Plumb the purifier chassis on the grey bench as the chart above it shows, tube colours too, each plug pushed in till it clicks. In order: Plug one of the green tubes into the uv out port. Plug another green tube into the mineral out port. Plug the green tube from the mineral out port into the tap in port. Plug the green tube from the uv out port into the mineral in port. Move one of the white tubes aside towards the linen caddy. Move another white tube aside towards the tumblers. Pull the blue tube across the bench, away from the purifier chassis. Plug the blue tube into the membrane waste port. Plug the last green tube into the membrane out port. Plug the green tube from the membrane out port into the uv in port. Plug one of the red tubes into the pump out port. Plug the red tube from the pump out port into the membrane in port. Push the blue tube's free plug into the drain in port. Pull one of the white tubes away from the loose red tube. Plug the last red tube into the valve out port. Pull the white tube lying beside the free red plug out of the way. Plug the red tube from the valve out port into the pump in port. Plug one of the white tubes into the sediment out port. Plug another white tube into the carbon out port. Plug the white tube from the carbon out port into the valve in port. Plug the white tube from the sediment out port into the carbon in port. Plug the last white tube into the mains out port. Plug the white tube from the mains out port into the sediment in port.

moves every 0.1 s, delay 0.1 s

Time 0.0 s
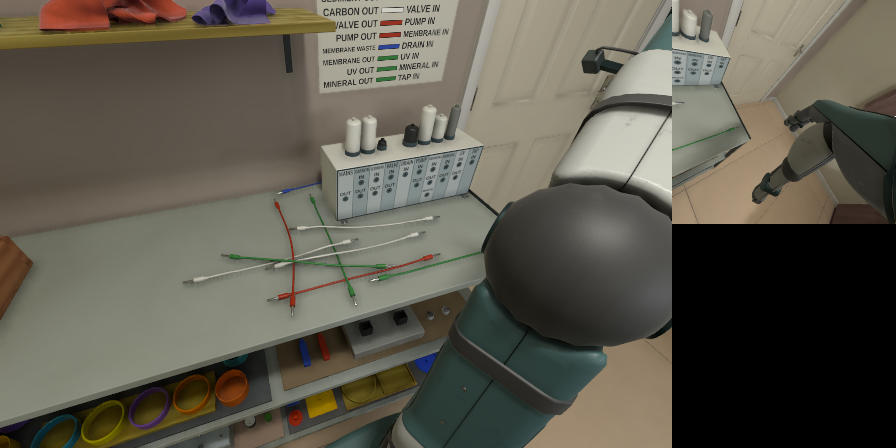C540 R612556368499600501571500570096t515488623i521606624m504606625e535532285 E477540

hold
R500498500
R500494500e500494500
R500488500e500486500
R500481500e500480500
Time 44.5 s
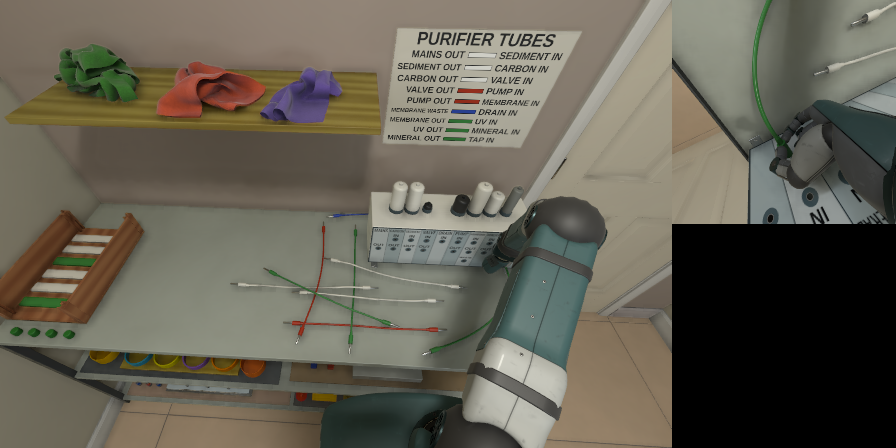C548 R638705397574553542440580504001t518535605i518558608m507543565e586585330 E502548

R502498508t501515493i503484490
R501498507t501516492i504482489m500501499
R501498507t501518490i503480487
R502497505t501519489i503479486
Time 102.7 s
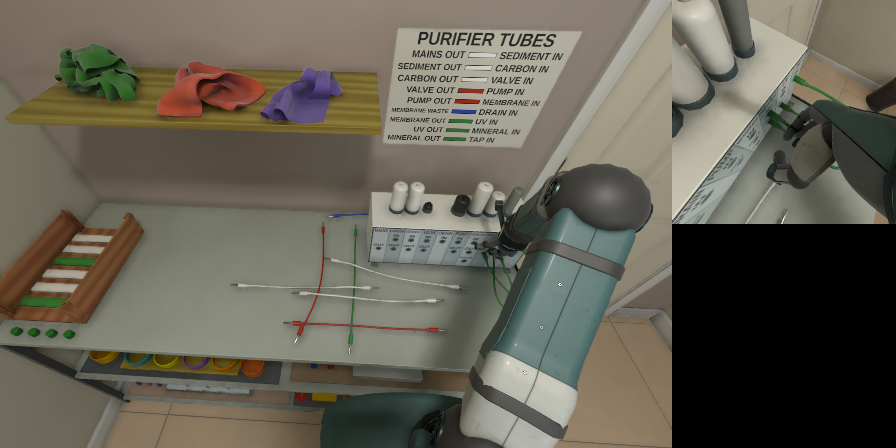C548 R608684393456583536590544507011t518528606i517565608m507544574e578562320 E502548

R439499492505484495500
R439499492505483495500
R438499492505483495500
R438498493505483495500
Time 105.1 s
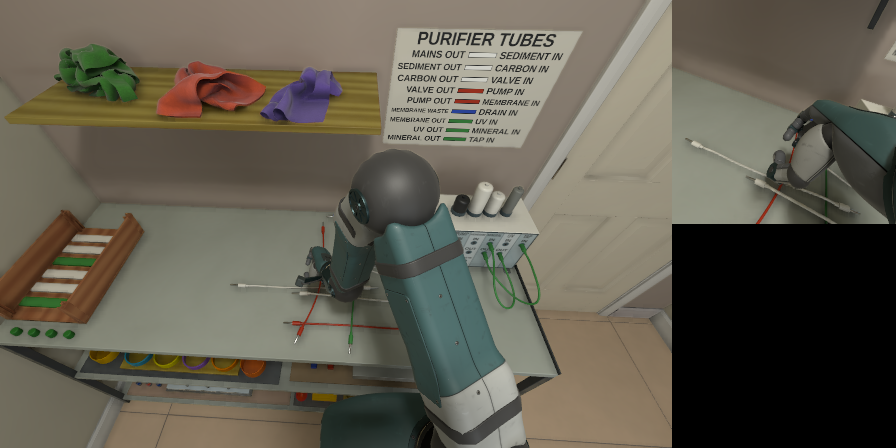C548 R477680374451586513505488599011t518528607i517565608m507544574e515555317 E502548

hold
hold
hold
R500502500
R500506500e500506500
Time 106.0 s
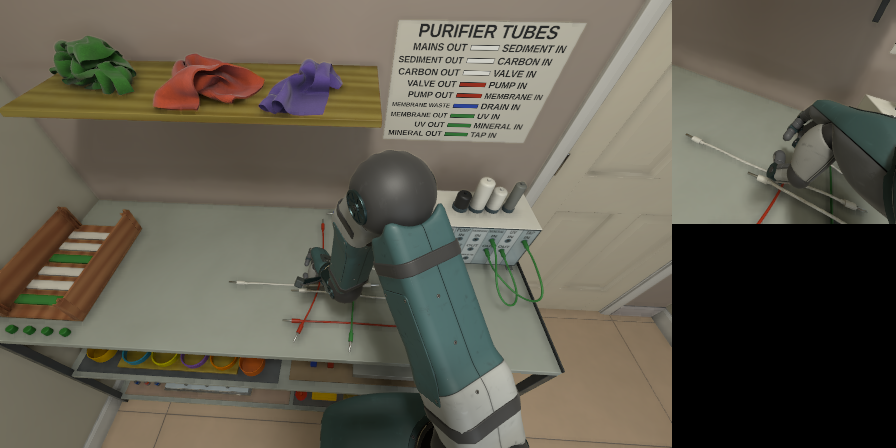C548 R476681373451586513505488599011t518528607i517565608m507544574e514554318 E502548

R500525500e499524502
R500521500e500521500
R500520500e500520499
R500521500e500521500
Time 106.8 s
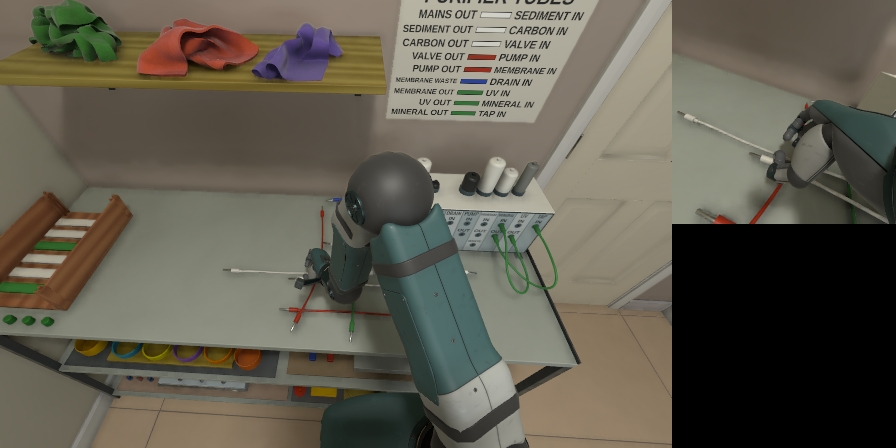C548 R476682373451586513505488599011t518528607i517565608m507544574e514555318 E502548

R500521500e500521499
R500521500e500522499
R500519500e501519498
R500514500e502515496
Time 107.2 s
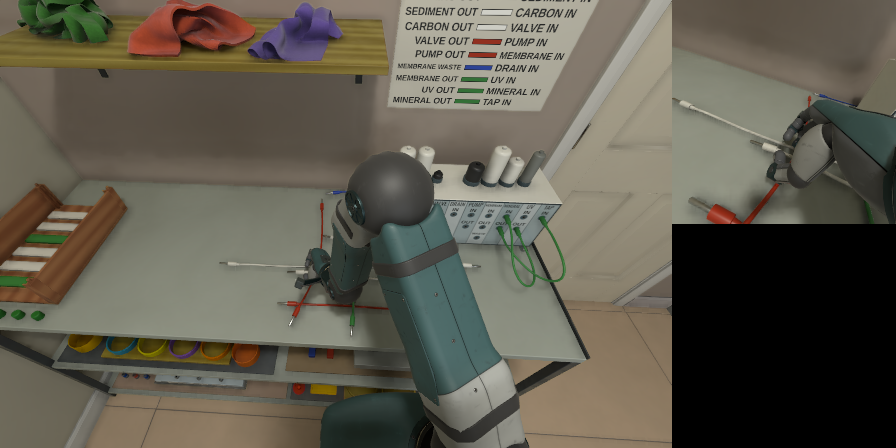C548 R476682374451586513505488599011t518528607i517565608m507544574e514555318 E502548

R500507500e502508496
hold
hold
hold
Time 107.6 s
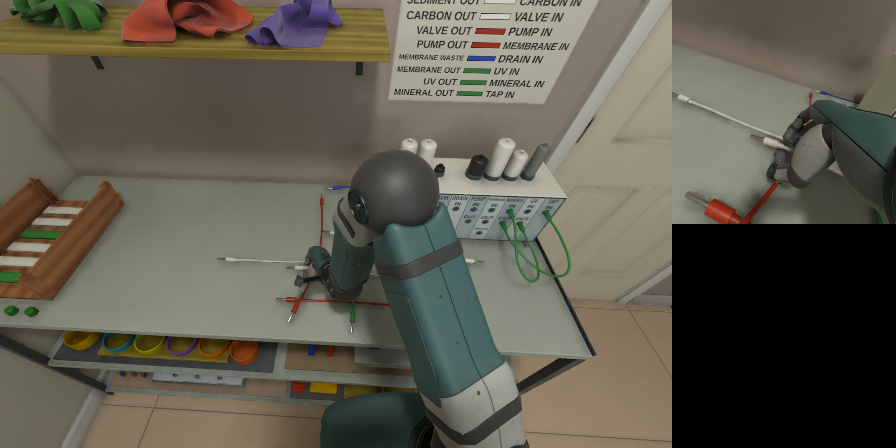C548 R476680374451586513505488599011t518528607i517565608m507544574e515555317 E502548

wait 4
R499501500500499499500
R494503504503496497500
R489505507506493495500
R488508508507492494500
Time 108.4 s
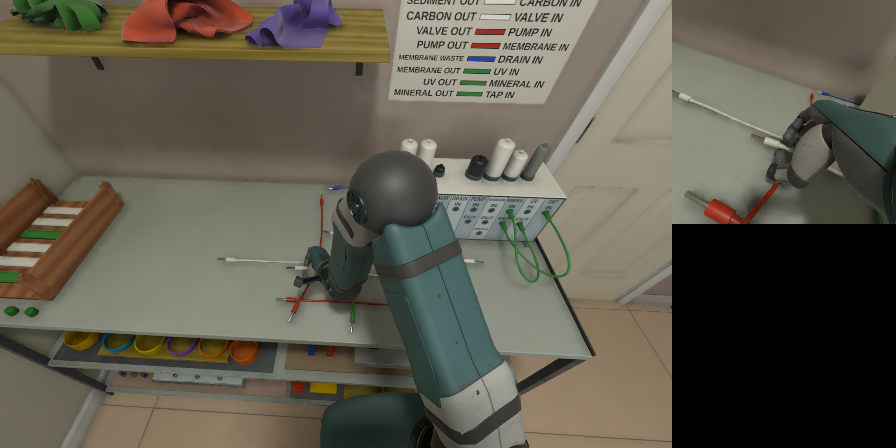C548 R475681374453587513502486599011t518528607i517565608m507544574e514556318 E502548

R489510507506493495500
R493511504504495497500
R497509502t500503500i500497500
R500506503501500500500t500503498i501496498
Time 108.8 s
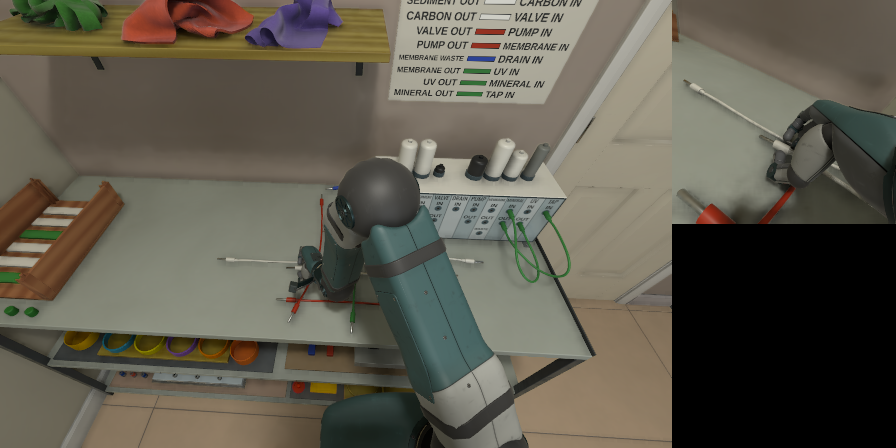C548 R471685377457589516492478597011t518528607i517565608m507544574e511561320 E502548

R501503504500500500500t500503500i500498500
R500502499497501500500t500503498i501496498m500500499
R500502493493501499500t500508497i501492497m500500497
R500503490487504499500t501509495i502490495
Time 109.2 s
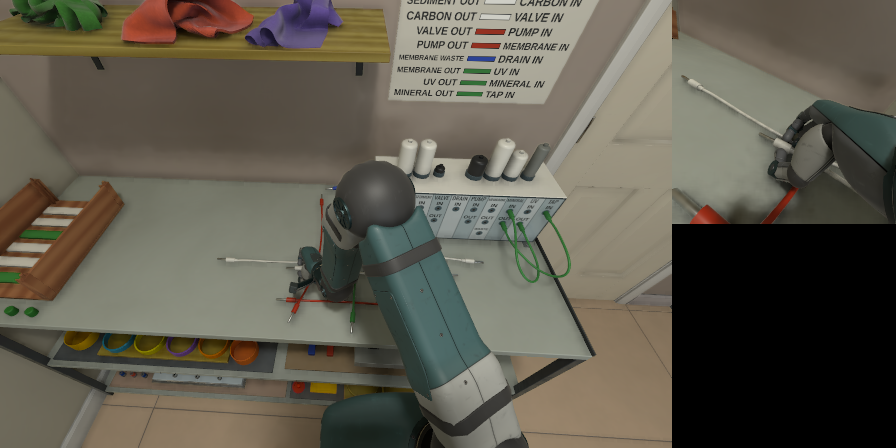C548 R471686378458589516492479597006t518532606i518562607m507544574e510562321 E502548

R500504491483506499500t500498502i500503502m499500502
R500503494488505499500i499504502m499500502
Rt500500501i500499501m500500502
R500502500499500500500t501510495i502489495m500500498
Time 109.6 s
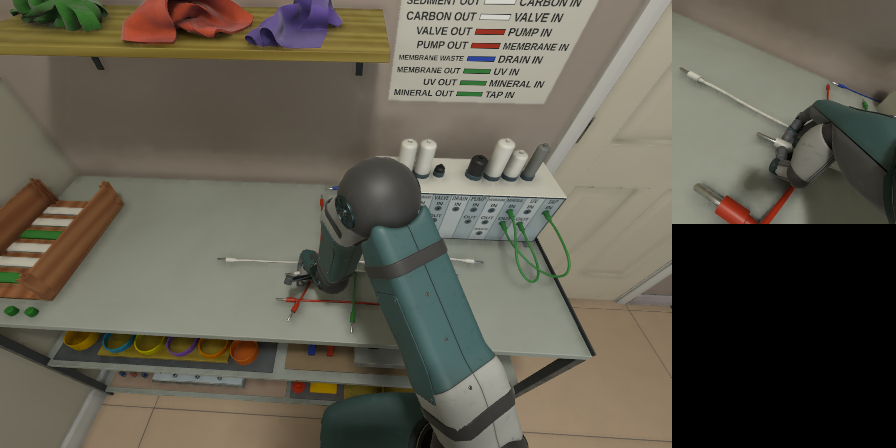C548 R471688374459591501498498600004t518534606i518561607m506543573e511559319 E502548

R500503500t502518489i504481488m500500497
Rt502520488i504481487m500500497
R500502500t502521488i503482488m500500497
Ri504482489m500500497
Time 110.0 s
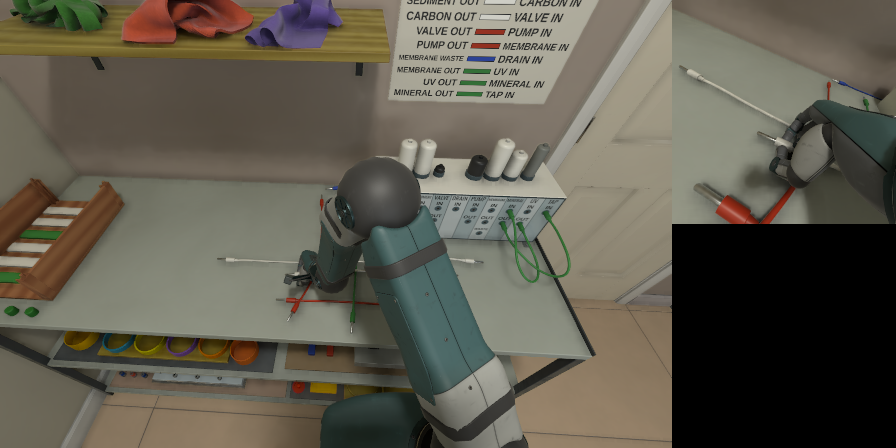C548 R471688374459591500498498600000t519535604i519558606m506544570e511559319 E502548

Rm500500497
Rm500500497
hold
R500500501m500500497
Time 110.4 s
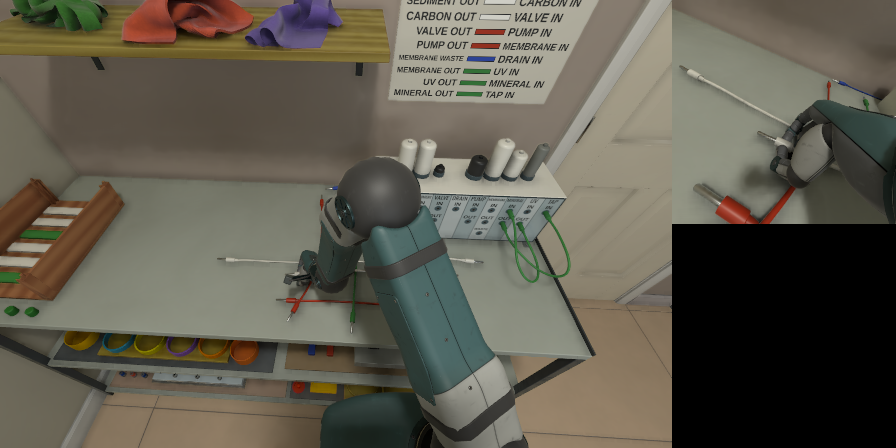C548 R471688374459591500498499600000t518536605i519558606m506544566e511559319 E502548

R499491500
R495482500
R479481496500496500500i504481488m500501498
R461488492500492500500
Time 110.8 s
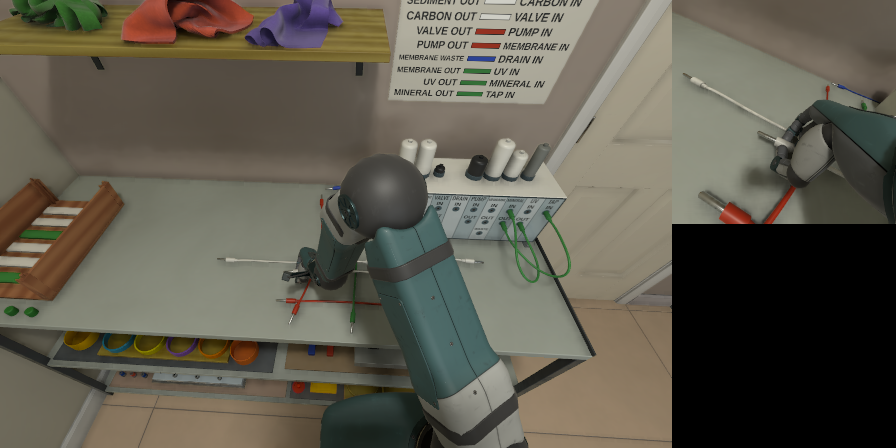C548 R470683373459591500497499600000t518536605i518558607m506544564e512556317 E502548

R448495490499490500500
R444498489499490501500
R443499488499490501500
R442499488499491501500
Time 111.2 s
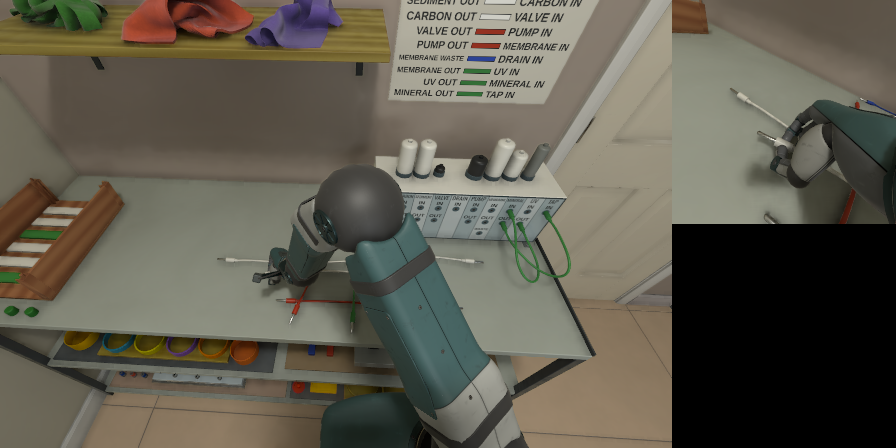C548 R449681369459591494483499599000t518536605i519558607m506545563e505557313 E502548

R442499488499491501500
R442498488499491501500
R442499487499492501500
R443499488499492501500
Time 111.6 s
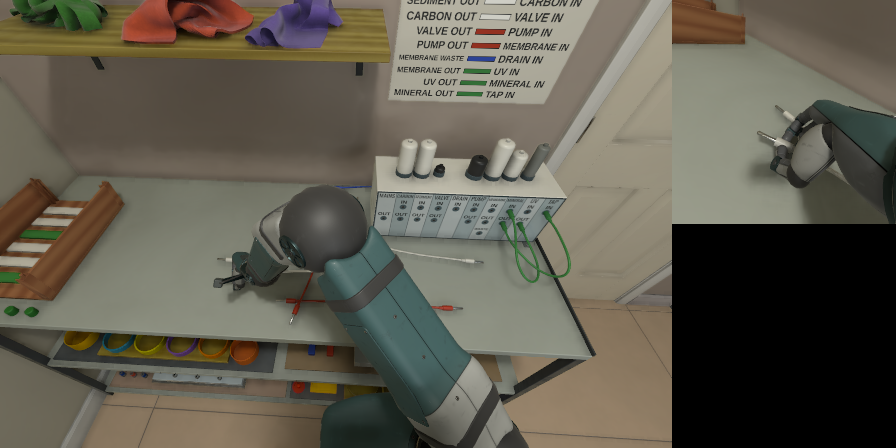C548 R425681364460591487471501596000t518536605i519558607m506545563e495562310 E502548

R443499488499493500500
R443498488499493500500
R443498488499493501500
R444499488500494501500
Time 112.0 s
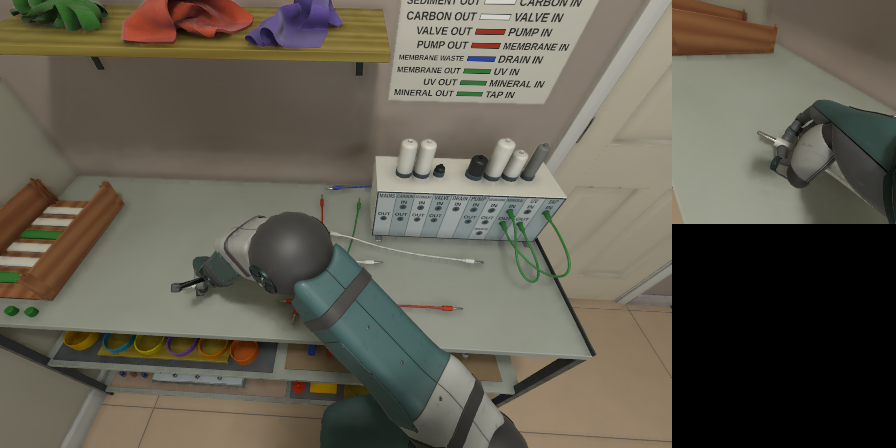C548 R401681359462591481461503592000t518536605i519558607m506545563e485569307 E502548

R444499488499494501500
R443499488499495501500
R444499488499495501500
R447500489499495501500
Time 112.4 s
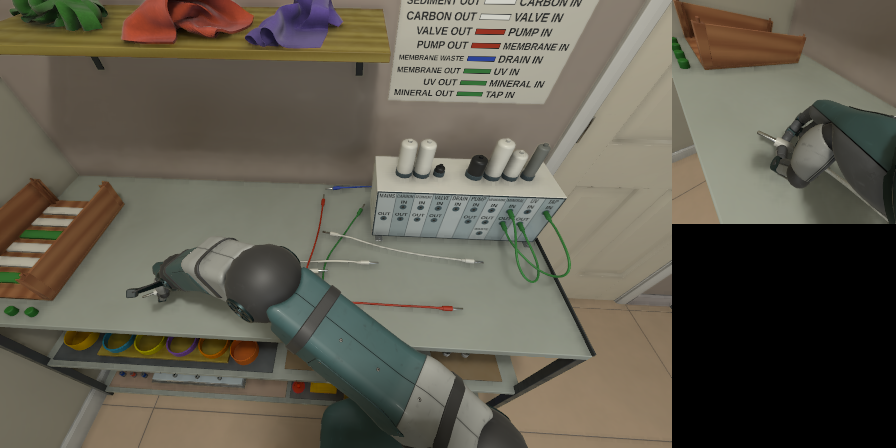C548 R377680354464590477454504589000t518536605i519558607m506545563e476582304 E502548

R457505491500496501500
R469511494500497501500
R483515497
R494516499
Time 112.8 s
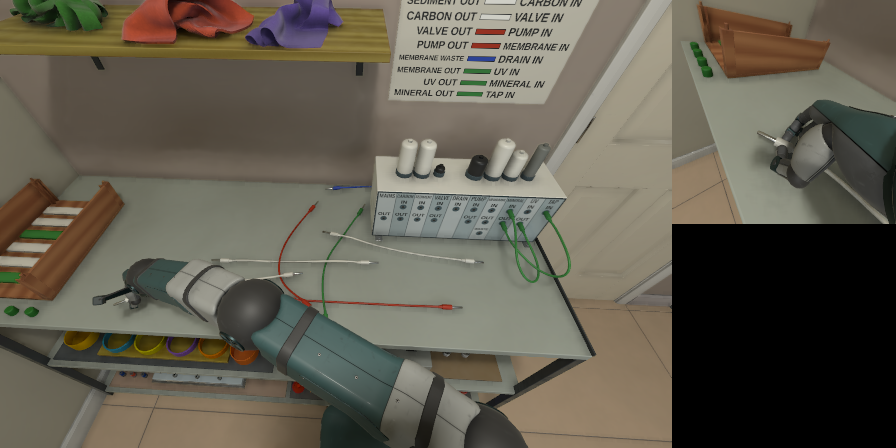C548 R361683351465590475449504586000t518536605i519558607m506545563e469600302 E502548

R499510500
hold
hold
hold
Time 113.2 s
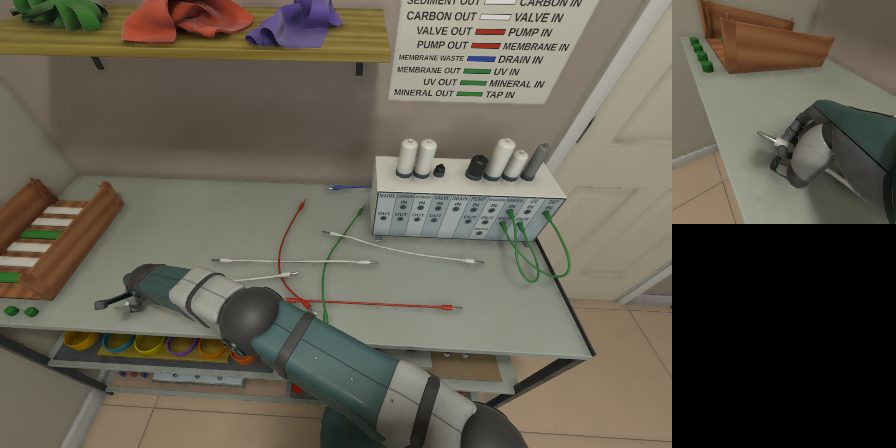C548 R360687351465590475449504586000t518536605i519558607m506545563e468605302 E502548

hold
R501500500
Rt501511494i502490495
Rt500499500i500499500
Rt500498500i500502500
Rt500496500i499504500
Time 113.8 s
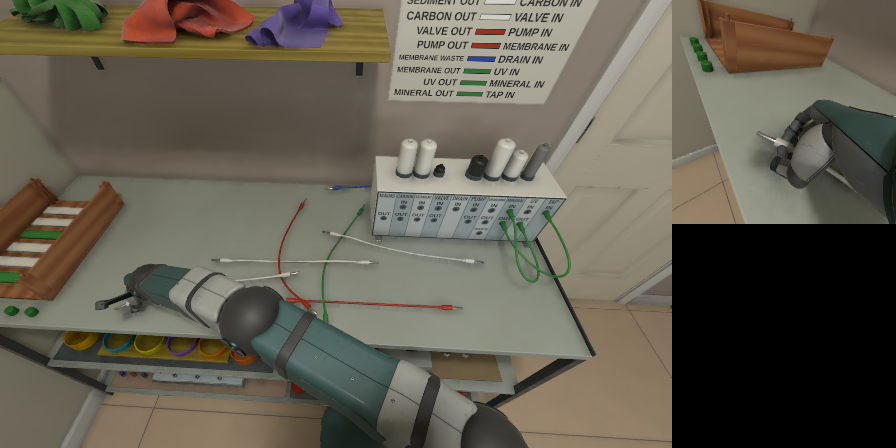C548 R360687351464590475449504586001t518536606i519558607m506545563e468605302 E502548

Rt500495500i499506500m500499503
Rt499494501i499506500m500499506
Rt499497500i499503500m500500507
Rm500500506
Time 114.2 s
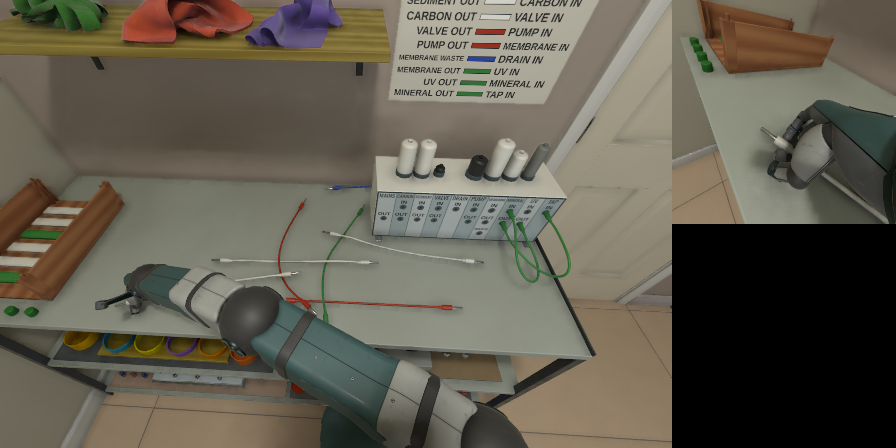C548 R360687351464590475449504586009t518530606i518564608m506544565e468605302 E502548

Rm500500506
hold
R501495501
R504485502
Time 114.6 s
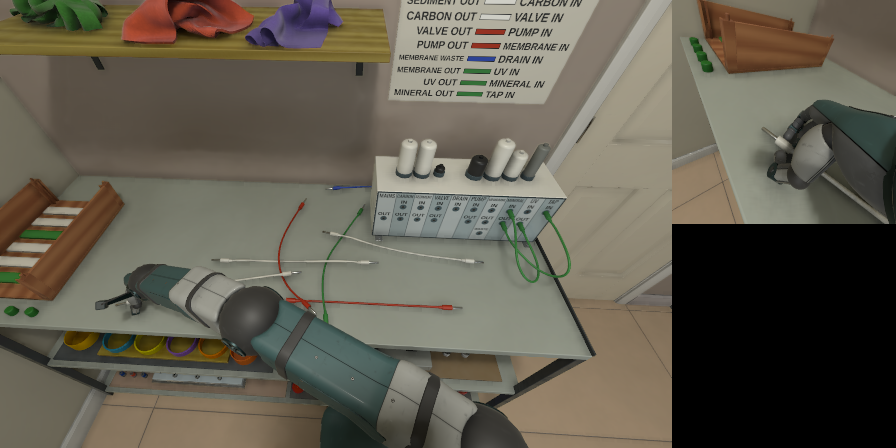C548 R360687351464590475449504586010t517529606i517565608m506543573e468605302 E502548

R516483506500502500500m500500501
R534490513500504501500
R548496518501506501500
R555499520501506501500
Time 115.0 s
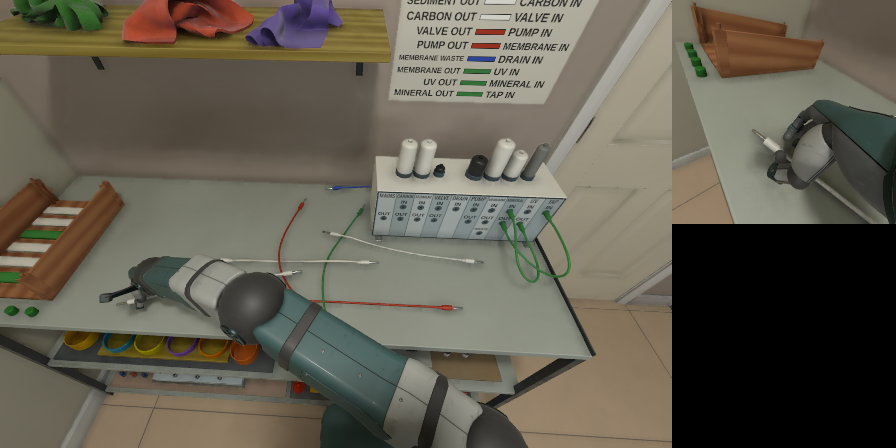C548 R367682354463590476452503587010t517529606i517565608m506543574e471594304 E502548

R556499520501507501500
R556500521501507501500
R556500522501507501500
R556500522501508501500
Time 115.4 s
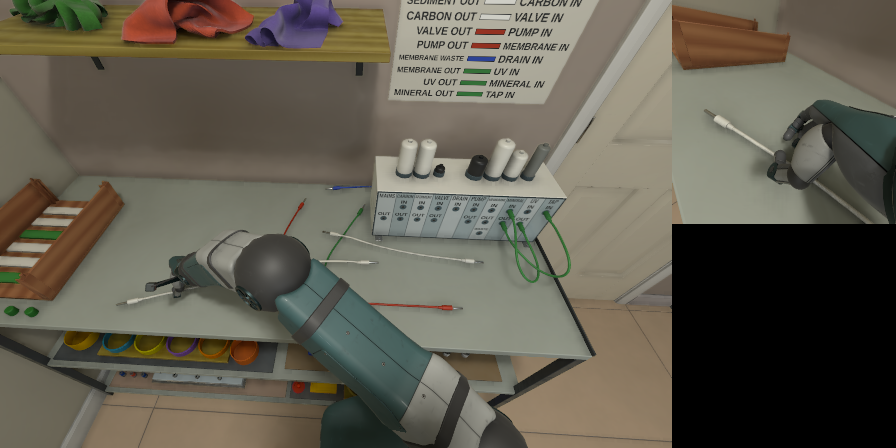C548 R390682362459589482461500592010t517529606i517565608m506543574e480578307 E502548

R556499522501508501500
R556499521502508501500
R556499521502508501500
R556500522501509501500
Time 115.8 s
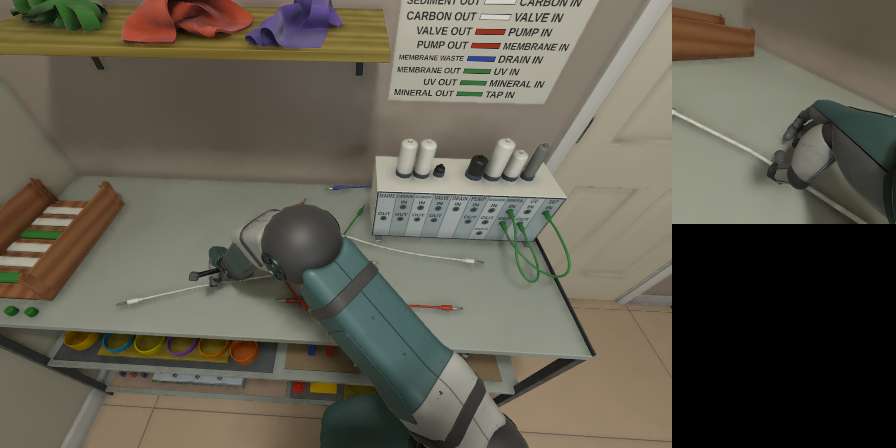C548 R413681371455589489472497596010t517529606i517565608m506543574e489569312 E502548

R556500522501510500500
R556500522501510500500
R556499522502510500500
R557499522502510501500
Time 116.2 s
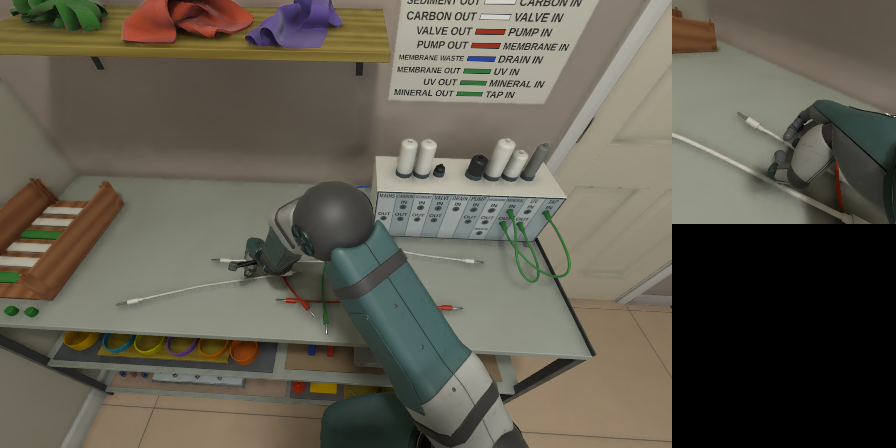C548 R436681380453588497485495599010t517529606i517565608m506543574e499564316 E502548

R556500521502510501500
R556500521502511500500
R556499522502511500500
R557499522502511500500
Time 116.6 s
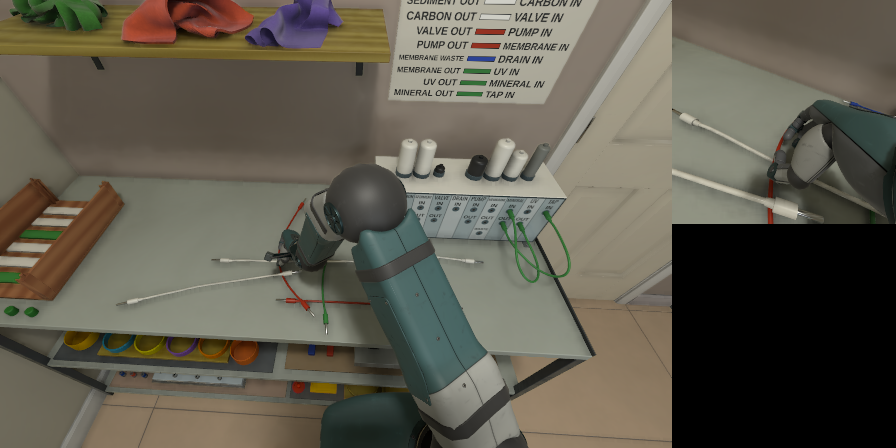C548 R459681389452588507500492600010t517529606i517565608m506543574e509561320 E502548

R557500521502511500500
R556500521502511500500
R553499520502511500500
R548499519502510500500
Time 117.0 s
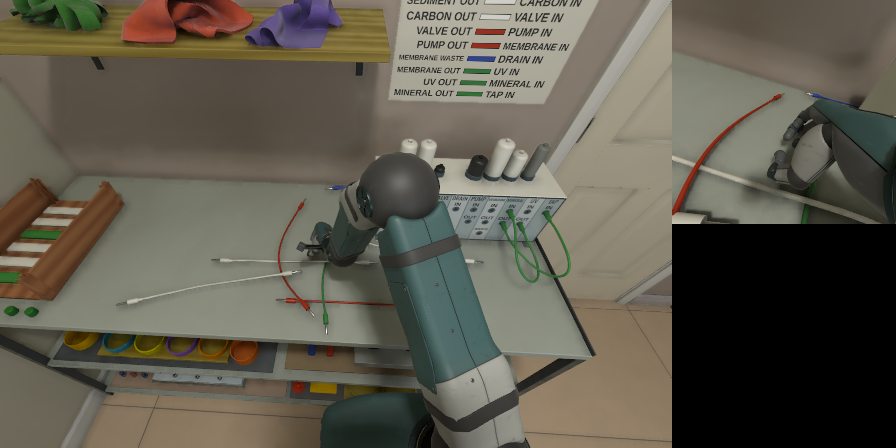C548 R482681398453587516516490598010t517529606i517565608m506543574e519560324 E502548

R539500515501508500500
R529500511501506500500
R518499506
R510500503
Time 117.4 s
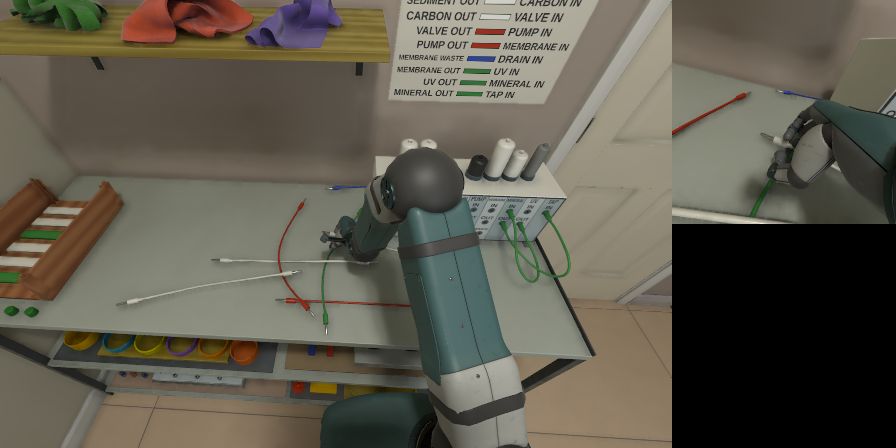C548 R498680404455586523527488596010t517529606i517565608m506543574e526561327 E502548

hold
R502500501500500500500
hold
hold
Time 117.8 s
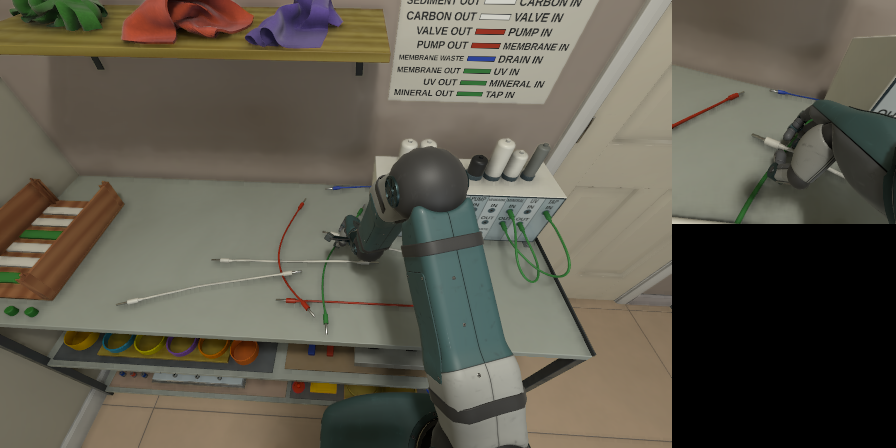C548 R500680405456586524528488595010t517529606i517565608m506543574e527561327 E502548

hold
R496504507496500499500
R493508514493499498500
R492512517492499498500
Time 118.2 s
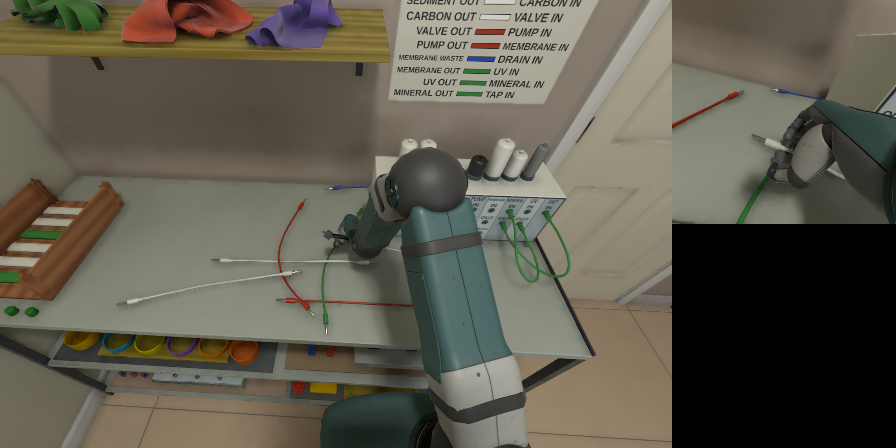C548 R499681407456588521528491596010t517529606i517565608m506543574e527561328 E502548

R493514514493499498500
R496512508496500499500
R499510503t500505500i500495500
R500508500
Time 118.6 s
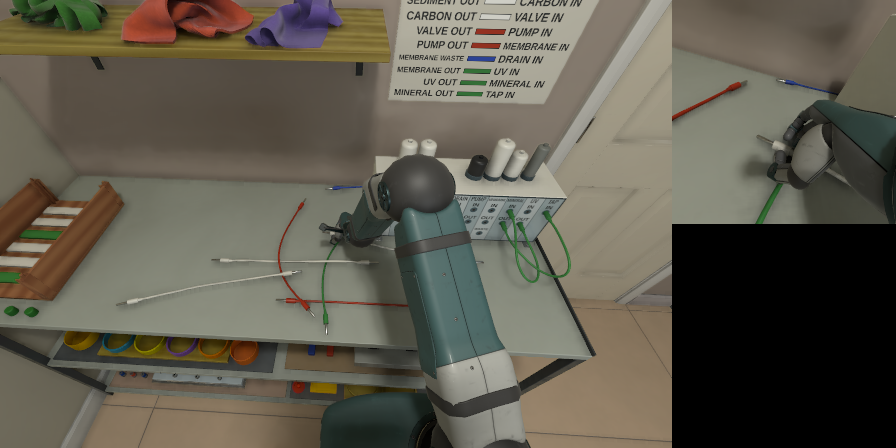C548 R497687412458590514527498596010t517529606i517565608m506543574e526566331 E502548

R500505500500500500500
Rt500497500i501495500
Ri501495500
Rt500497501i501495500
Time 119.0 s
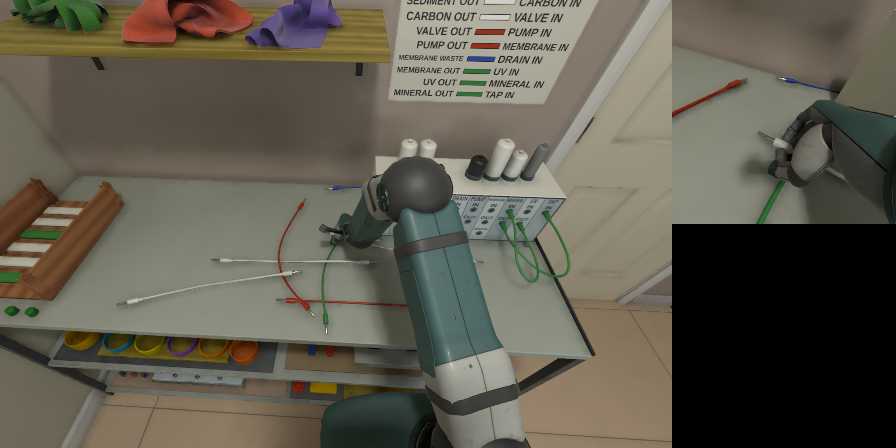C548 R497688412458590514527498596005t518532606i518559608m506543574e525568332 E502548

Ri500495500
Rt500507498i501494496m500500499
Rt501515493i503487491m500500497
R500501499t502522488i504482486
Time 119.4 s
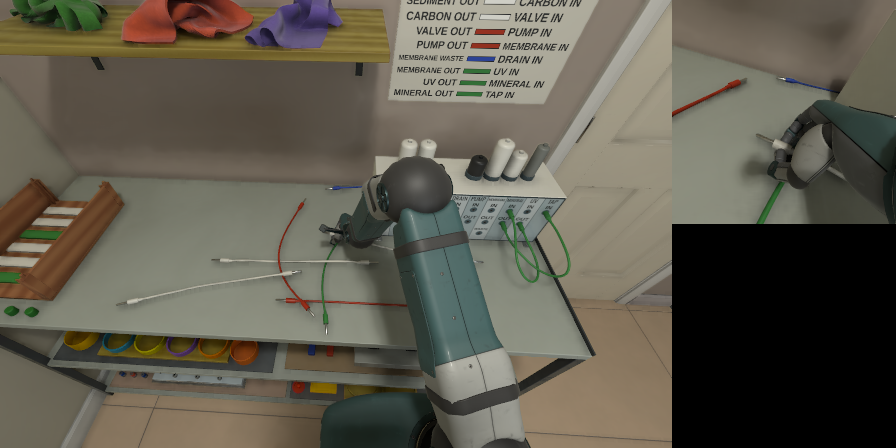C548 R497688412458590513527498596003t518532605i519555607m506544573e525568332 E502548

R497492500t502520489m500500497
R490484501500498500500t502521488i505480486m500500497
R472481503501495500500t502517491i504482489m500500497
R456485504501493501500t501513494i503485492m500500497
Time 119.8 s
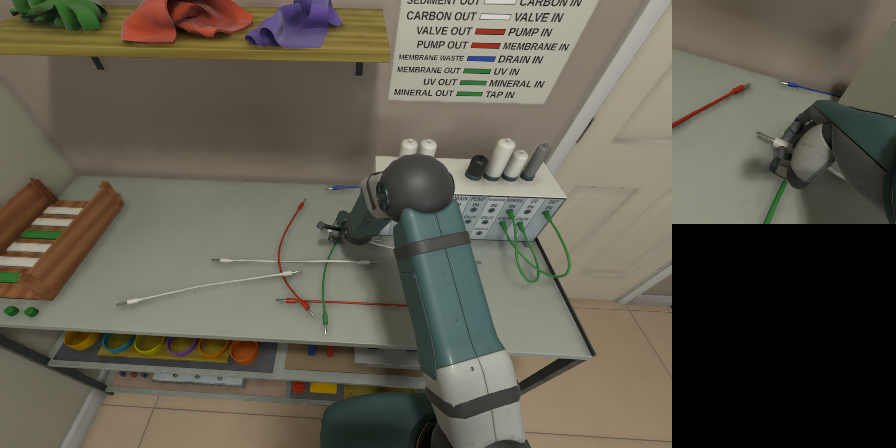C548 R494684412458590513525498597000t518535605i519556608m506544569e525566330 E502548

R446490505501492501500t500508496i502489494m500500497
R443494505500492501500t501509495i503488493m500500497
R442496505501492501500t501512493i503485490m500500497
R441497504501492501500t502514492i504483489m500500497
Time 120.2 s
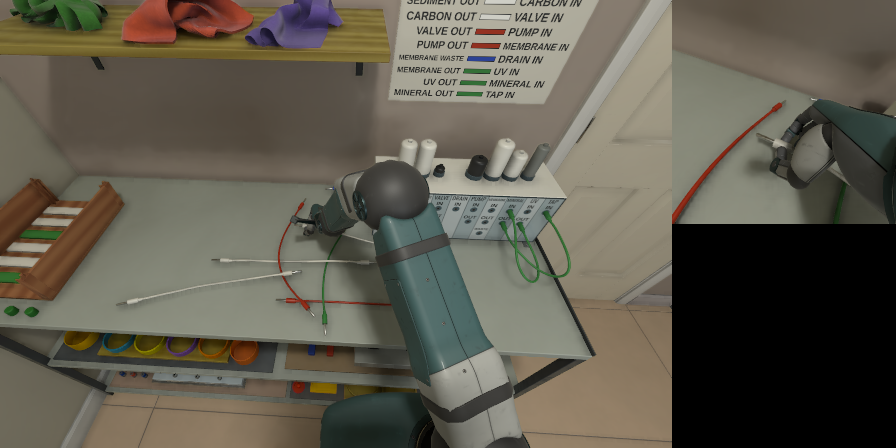C548 R472680414456589508514498599001t518534606i518556609m507544566e517567329 E502548

R441497503501492502500t501516491i504482487m500501498
R441497502501493502500t502518489i505480485
R441498500501492502500t502520487i505478483m500501499
R442499497501492501500
